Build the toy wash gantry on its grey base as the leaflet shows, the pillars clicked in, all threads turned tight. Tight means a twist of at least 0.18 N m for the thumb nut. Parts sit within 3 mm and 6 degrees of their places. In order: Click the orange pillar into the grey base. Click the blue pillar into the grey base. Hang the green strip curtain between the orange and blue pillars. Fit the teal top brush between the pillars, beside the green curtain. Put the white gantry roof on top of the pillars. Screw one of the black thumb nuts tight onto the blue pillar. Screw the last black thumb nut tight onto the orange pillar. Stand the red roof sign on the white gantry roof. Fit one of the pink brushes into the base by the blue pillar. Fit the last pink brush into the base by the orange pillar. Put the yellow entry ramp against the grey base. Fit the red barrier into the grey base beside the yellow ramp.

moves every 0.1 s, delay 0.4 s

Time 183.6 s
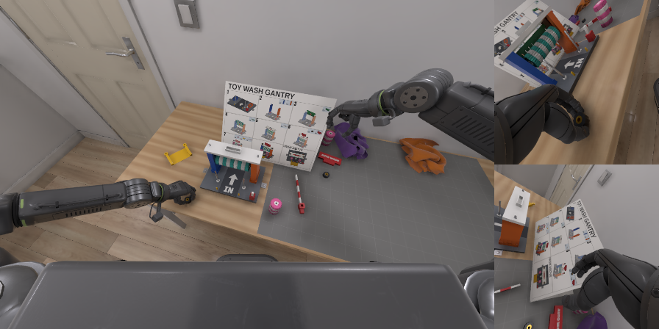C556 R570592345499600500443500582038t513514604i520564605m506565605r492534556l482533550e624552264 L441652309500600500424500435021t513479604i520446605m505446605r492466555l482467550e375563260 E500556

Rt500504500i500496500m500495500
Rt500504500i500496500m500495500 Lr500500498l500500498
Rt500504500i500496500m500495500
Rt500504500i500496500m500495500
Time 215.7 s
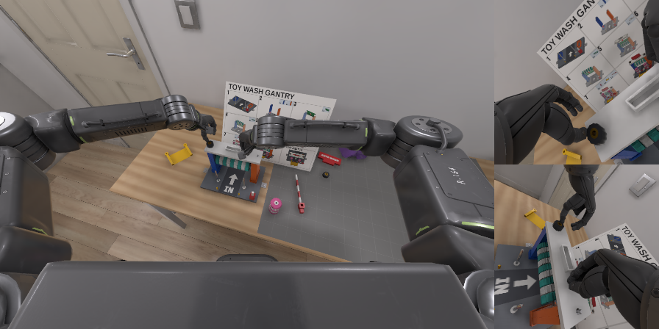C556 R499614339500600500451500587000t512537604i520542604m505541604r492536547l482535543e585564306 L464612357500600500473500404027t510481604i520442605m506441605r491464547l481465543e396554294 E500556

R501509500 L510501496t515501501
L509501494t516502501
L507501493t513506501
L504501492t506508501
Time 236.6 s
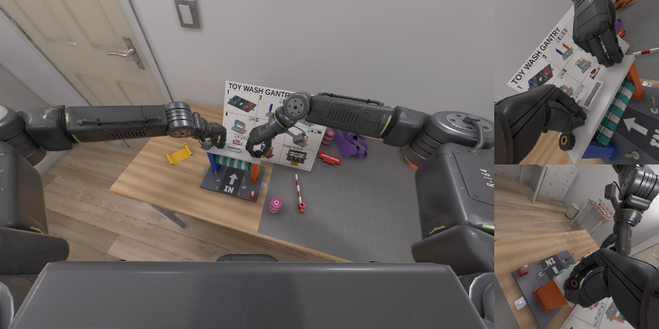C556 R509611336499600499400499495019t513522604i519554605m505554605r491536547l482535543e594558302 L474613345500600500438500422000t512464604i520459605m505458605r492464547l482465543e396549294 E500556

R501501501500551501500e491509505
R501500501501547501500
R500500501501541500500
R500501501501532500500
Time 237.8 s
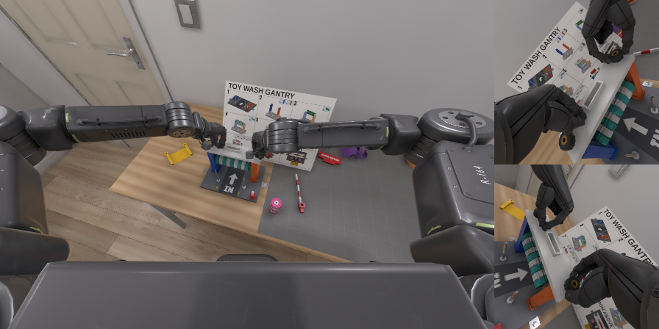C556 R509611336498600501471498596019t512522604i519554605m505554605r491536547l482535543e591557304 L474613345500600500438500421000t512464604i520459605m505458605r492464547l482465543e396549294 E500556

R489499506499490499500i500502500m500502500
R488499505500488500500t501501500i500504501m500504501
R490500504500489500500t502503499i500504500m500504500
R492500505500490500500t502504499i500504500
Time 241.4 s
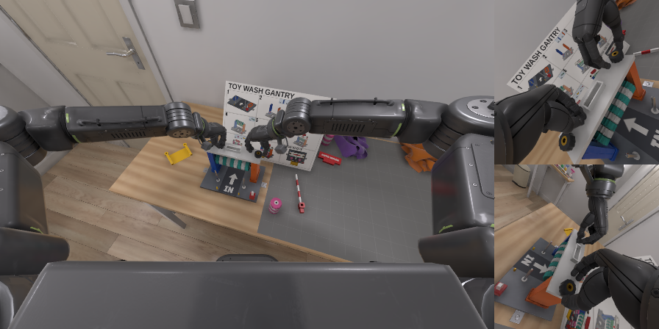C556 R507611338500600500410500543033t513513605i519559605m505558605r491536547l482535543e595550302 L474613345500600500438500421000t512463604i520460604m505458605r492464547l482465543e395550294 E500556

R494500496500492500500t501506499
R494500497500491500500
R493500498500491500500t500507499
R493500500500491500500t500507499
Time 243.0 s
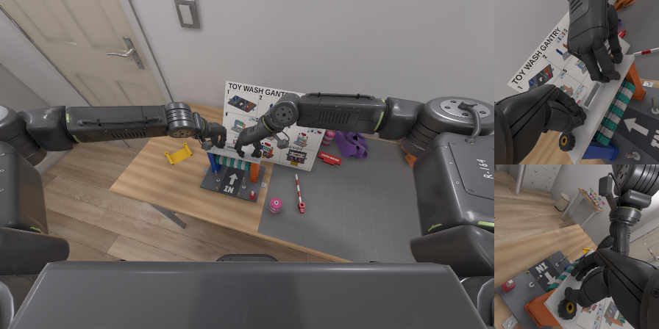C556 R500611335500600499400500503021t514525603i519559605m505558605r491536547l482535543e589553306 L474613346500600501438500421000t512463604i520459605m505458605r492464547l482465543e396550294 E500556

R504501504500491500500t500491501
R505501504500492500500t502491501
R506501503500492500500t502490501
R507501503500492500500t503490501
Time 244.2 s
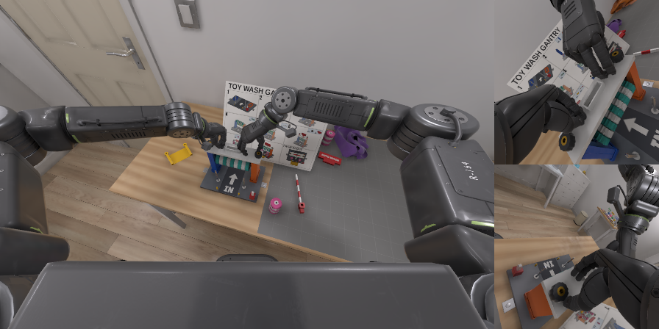C556 R503611338500600500403500476034t509512605i519559605m505558605r491536547l482535543e586558307 L474613345500600500438500422000t512463604i520460605m505458605r492464547l482465543e396550294 E500556

L499512499
Rt506503500 L499514499
Rt506504500 L499514498
Rt506504500 L498515498
Rt506505500
hold
Rt506505500
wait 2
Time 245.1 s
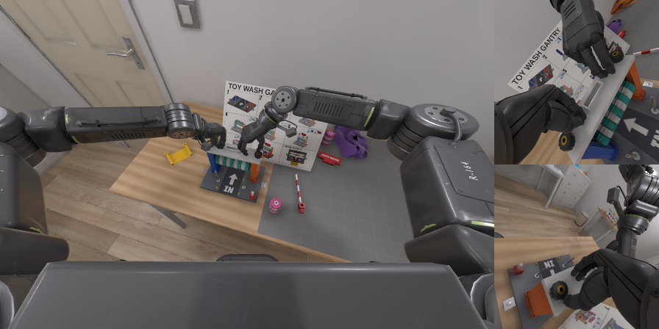C556 R503611338500600500403500475030t511516605i519559605m505558605r491536547l482535543e585558307 L474613345500600501438501422000t512462604i520459605m505458605r492464547l482465543e395550293 E500556

Rt506505500 L499516498
hold
Rt507505499
hold
Rt507506499
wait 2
R501501498
R503501497e503497499
R505501497
R506500496
R506500496
R506500495t509503500
R505500494
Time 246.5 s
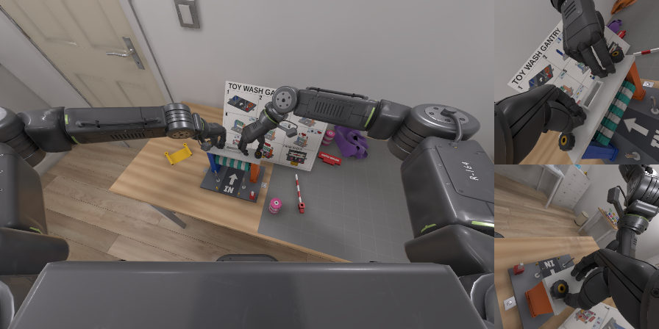C556 R503611338500600500403500475029t511517604i519559605m505558605r491536547l482535543e586557306 L474613345500600501438501422000t512462604i520459605m505458605r492464547l482465543e395550293 E500556

R504500493t510504500
R502500492t510505499
R501500492
R499500493
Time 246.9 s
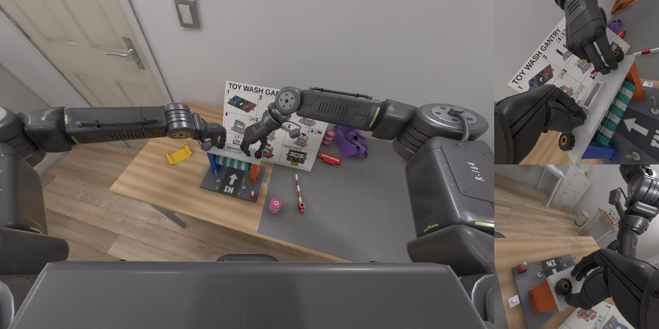C556 R506611337500600500403500475028t510518604i519559605m505558605r491536547l482535543e588557305 L474613345500600501438501422000t512462604i520459605m505458605r492464547l482465543e395550293 E500556

R498500494t502507499
R498500495t499506499
R497500495t497504499
R496500496t496503500
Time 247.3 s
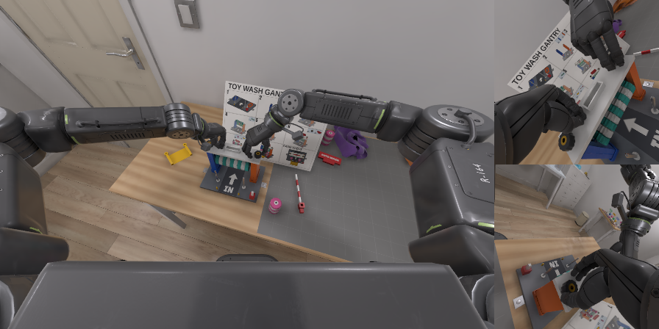C556 R506611335500600500403500475030t517516605i519559605m505558605r491536547l482535543e590557305 L474613345500600501438501421000t512462603i520459605m505458605r492464547l482465543e395550294 E500556

R495500496t495502500
R494501497t494501500
R494501498t494500500
R494501499t494500500
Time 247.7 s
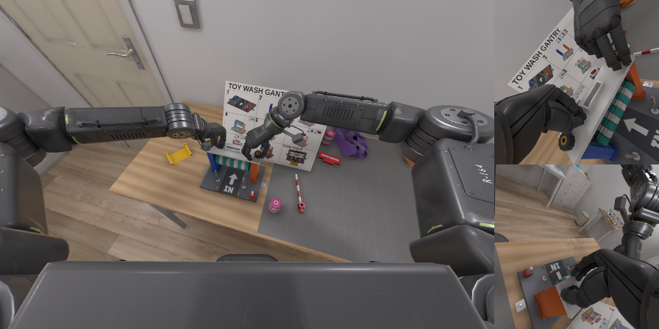C556 R506611333500600500403500476026t518520604i519559605m505558605r491536547l482535543e590557304 L474613345500600501438501421000t512462603i520459605m505458605r492464547l482465543e395550294 E500556

R493501500t495500500
R493501501t495501499
R492501503t495502499
R493501505
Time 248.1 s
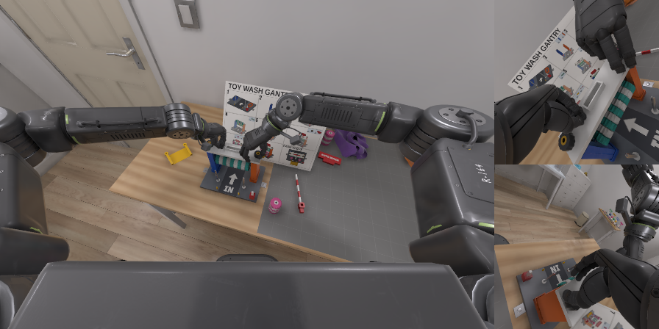C556 R504611331500600500403500476027t515519604i519559605m505558605r491536547l482535543e590557305 L474613345500600501438501421000t512462603i520459605m505458605r492464547l482465543e395550294 E500556

R493500506t494503499
R494500507t492504499
R494501508
R496501509t489504499
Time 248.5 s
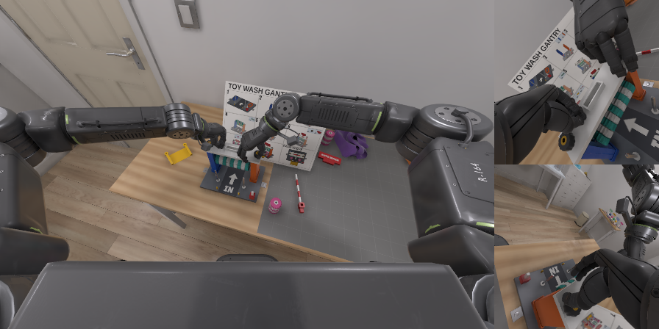C556 R502611331500600500403500476030t515516604i519559605m505558605r491536547l482535543e588557306 L474613346500600501438501421000t512462603i520459605m505458605r492464547l482465543e395550294 E500556

R497501510t488501499
R500500510t490498500
R501501509t493495500e495497503
R502501508t497494500 L498515499
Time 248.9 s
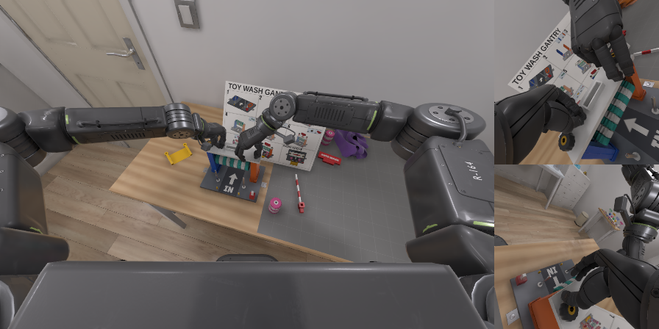C556 R500611332500600500403500476025t516521604i519559605m505558605r491536547l482535543e586557307 L474613346500600501438501421000t512462603i520459605m505458605r492464547l482465543e395550294 E500556

R503501507t500494501
R504501506t503495501
R505501505t505496501
R506501505t506495501
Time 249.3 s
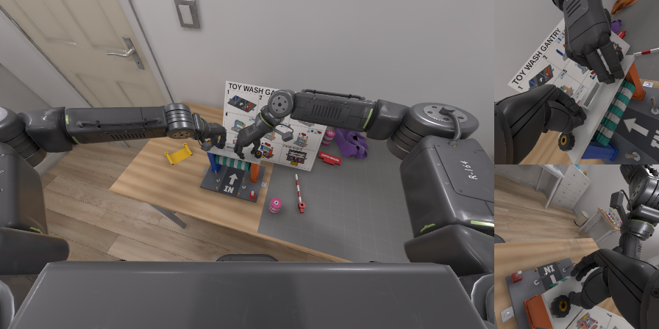C556 R500611335500600500403500476023t505523603i519559605m505558605r491536547l482535543e585557307 L474613345500600501438501422000t512462603i520459605m505458605r492464547l482465543e395550294 E500556

R506501504t506495501
R506500503t506495501
R507500501t507495501
R507500500t507495501
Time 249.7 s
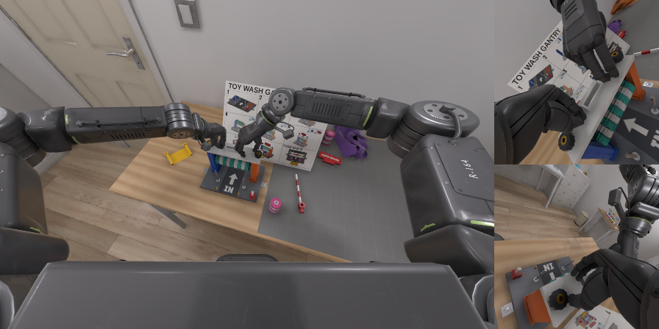C556 R501611337500600500403500476027t506519603i519559605m505558605r491536547l482535543e585556307 L474613345500600501438501422000t512462603i520459605m505458605r492464547l482465543e395550294 E500556

R507501498t507496501
R507501497t508497501
R506501496t508499501
R505500495t508500500
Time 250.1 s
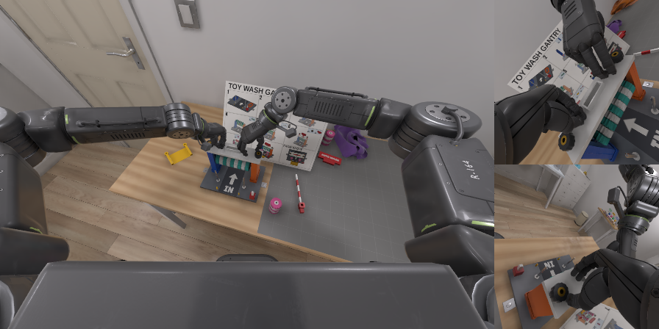C556 R503611338500600500403500475028t508518604i519559605m505558605r491536547l482535543e586557307 L474613345500600501438501422000t512462603i520460605m505458605r492464547l482465543e395550294 E500556

R504500495t507502500
R503500494t505504500
R502500494t503506499
R500500494t500506499
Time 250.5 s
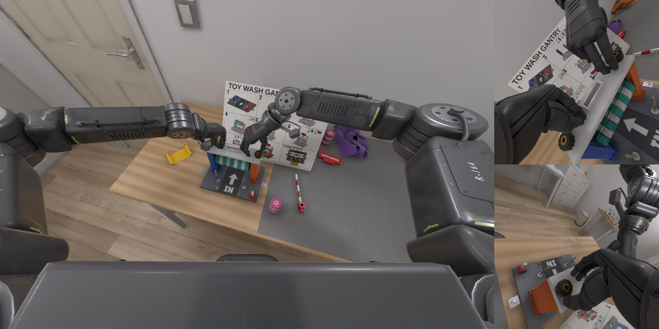C556 R505611337500600500403500475034t512512605i519559605m505558605r491536547l482535543e588557305 L474613345500600501438501422000t512462603i520460604m505458605r492464547l482465543e395550294 E500556

R499500494t499506499
R498500495t498505499
R497501495t497505499
R496501495t497506499
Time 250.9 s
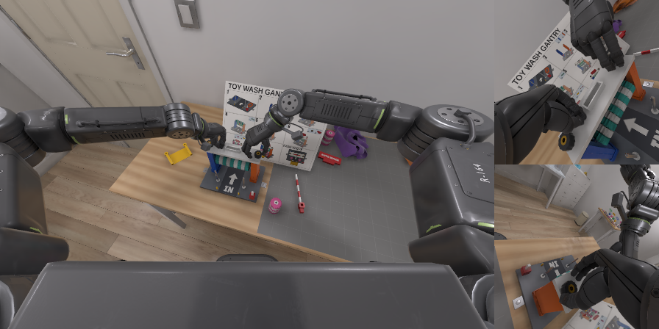C556 R506611335500600500403500476033t516513605i519559605m505558605r491536547l482535543e589557305 L474613345500600501438501422000t512462603i520460604m505458605r492464547l482465543e395550294 E500556

R495501496
R494500496t498507499
R493500497t497508499
R493500499
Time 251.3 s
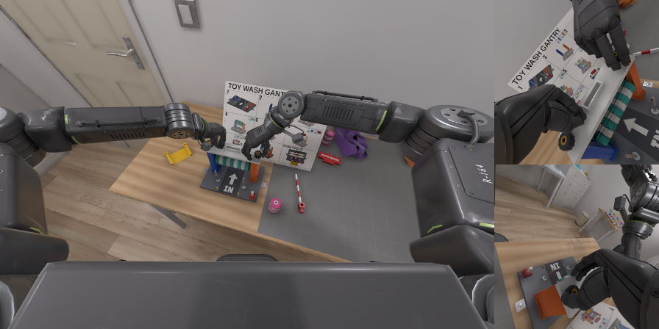C556 R506611333500600500403500476031t515515604i519559605m505558606r491536547l482535543e590556304 L474613345500600501438501422000t512462603i520460604m505458605r492464547l482465543e395550294 E500556

R492501500t497508499
R492501502t496507499
R492501503 L498516499
R493500504t495504499
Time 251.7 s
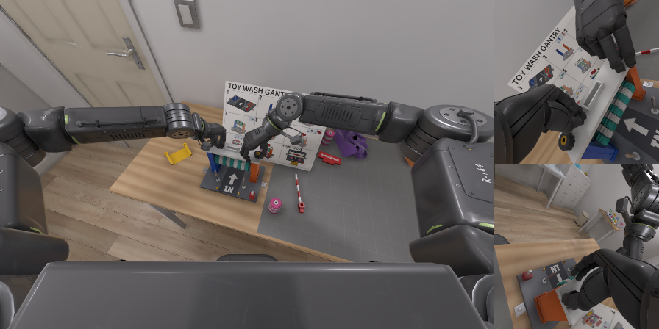C556 R504611331500600500403500476030t514516604i519559605m505558606r491536547l482535543e590556305 L474613345500600501438501421000t512462603i520460604m505458605r492464547l482465543e395550294 E500556

R494500505t494502500
R496501505t494499500
Rt494498500
Rt494497500
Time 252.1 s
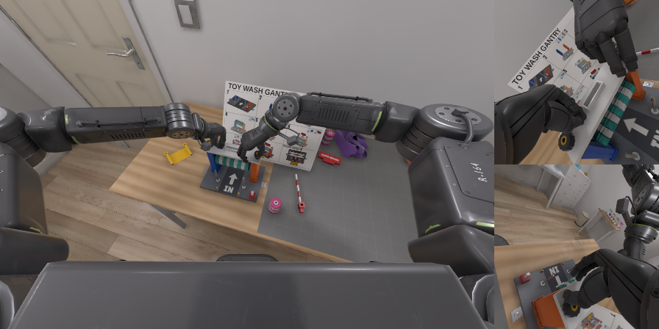C556 R502611331500600500403500476025t515521604i519559605m505558605r491536547l482535543e588557306 L474613345500600501438501421000t512462603i520460605m505458605r492464547l482465543e395550294 E500556

Rt494495500
Rt495494500
Rt495493500
Rt495492501
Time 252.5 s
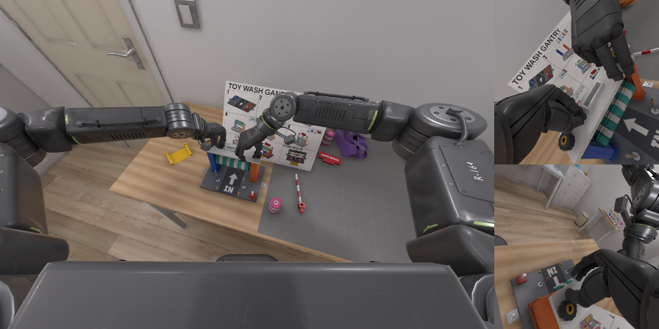C556 R501611332500600500403500476022t512524604i519559605m505558605r491536547l482535543e587557306 L474613345500600501438501422000t512462603i520459605m505458605r492464547l482465543e395550294 E500556

R500501504t495491501
R499501507t496490501
R499501510t496489501
R499501511t495488501
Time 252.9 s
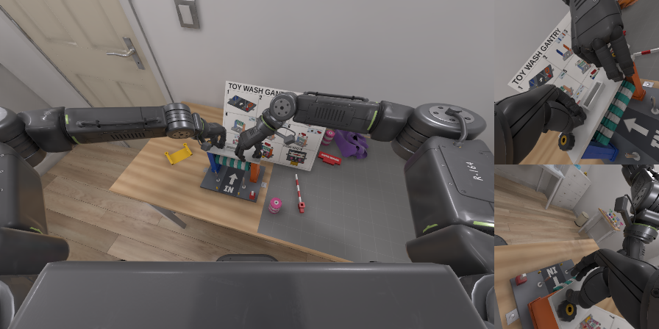C556 R501611332500600500403500476023t511523603i519559605m505558606r491536547l482535543e587557306 L474613345500600501438501422000t512462603i520459605m505458605r492464547l482465543e395550294 E500556

R500502511t495487500
R501502510t494486500
R502502509t495485500
R504502509t496484501
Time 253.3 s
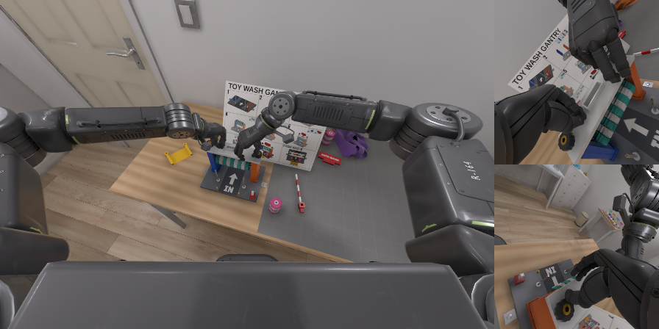C556 R500611333500600500403500476023t513523604i519559605m505558605r491536547l482535543e586557307 L474613346500600501438501422000t512462603i520459605m505458605r492464547l482465543e395550294 E500556

R505502508t498484501e499497501
R506502507t502487501
R506502506t504490501
R506501505t505495501
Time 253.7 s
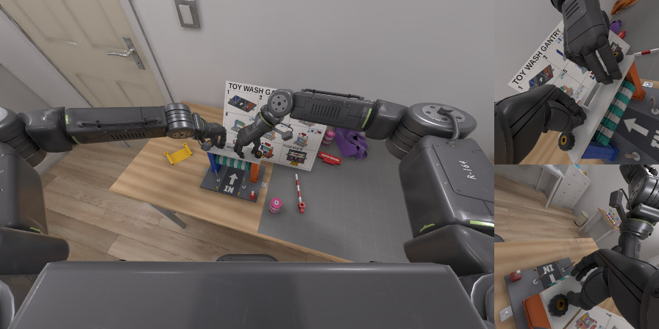C556 R500611336500600500403500476026t508520603i519559605m505558606r491536547l482535543e585557307 L474613345500600501438501422000t512462603i520459605m505458605r492464547l482465543e395550294 E500556

R506500504t505500501
R506500503t504504501
R506500502t502509500
R506501501t501509500
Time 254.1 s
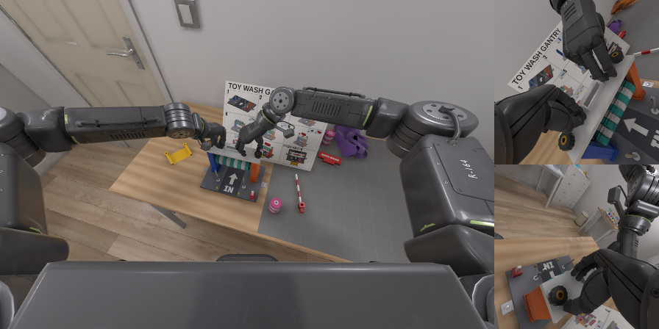C556 R501611338500600500403500476039t508507604i519559605m505558606r491536547l482535543e584557308 L474613345500600501438501422000t512462603i520459605m505458605r492464547l482465543e395550294 E500556

R506501500t500508499
R506501499t501507499
R505500497
R505500496t502504499
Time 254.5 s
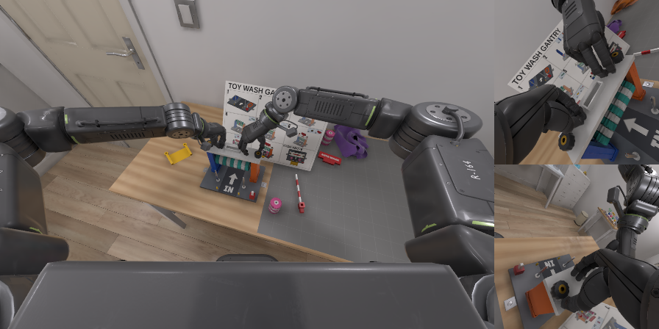C556 R504611338500600500403500476034t511512605i519559605m505558605r491536547l482535543e586557307 L474613345500600501438501422000t512462603i520459605m505458605r492464547l482465543e395550294 E500556

R504500495t503503500
R503501495t505503500
R502501494
R501501494t506503500
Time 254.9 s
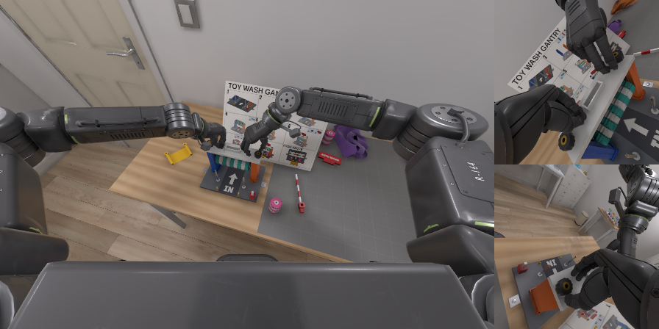C556 R506611337500600500403500476029t509517604i519559605m505558606r491536547l482535543e588557306 L474613345500600501438501422000t512462603i520460604m505458605r492464547l482465543e395550294 E500556

R499500493t507504500
R498500493
R497500494t506506499
R496501495
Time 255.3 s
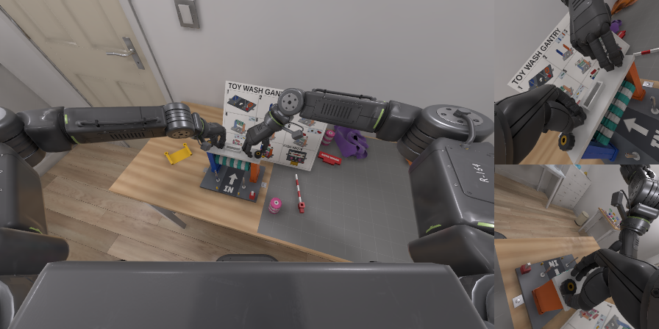C556 R507611336500600500403500475030t509516604i519559605m505558605r491536547l482535543e589557305 L474613345500600501438501422000t512462603i520460604m505458605r492464547l482465543e395550294 E500556

R494501496t502507499
R493500496t500507499
R493500497t499507499
R493500499t497507499
